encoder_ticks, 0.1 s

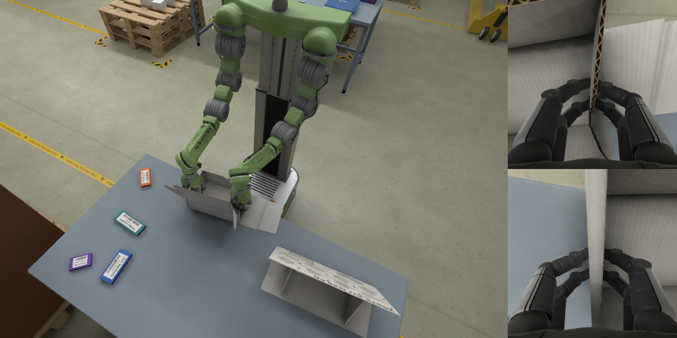R joints -8 12 45 39 37 -114 -54, 589 -128 827, 4 0 -100, -16 99 -1, 4, tips 19 -7 143, 18 13 142, -18 12 143, -18 -7 143. L joints -12 5 45 48 42 -122 -37, 545 102 822, -1 1 -100, 2 100 1, 0, tips 18 5 145, 18 -8 146, -18 -5 145, -18 9 146. Torso joints 728. Base. Camera 1079 416 1959, -54 -25 -80, -46 89 2
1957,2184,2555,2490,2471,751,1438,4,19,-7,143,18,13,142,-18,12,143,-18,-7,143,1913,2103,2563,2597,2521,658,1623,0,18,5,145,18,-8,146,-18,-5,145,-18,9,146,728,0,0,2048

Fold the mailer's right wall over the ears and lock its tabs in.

1956,2185,2548,2490,2468,761,1434,0,19,0,140,18,9,141,-18,5,141,-18,6,136,1911,2102,2562,2598,2521,662,1618,0,18,-8,139,18,13,136,-18,14,135,-18,-16,133,728,0,0,2048
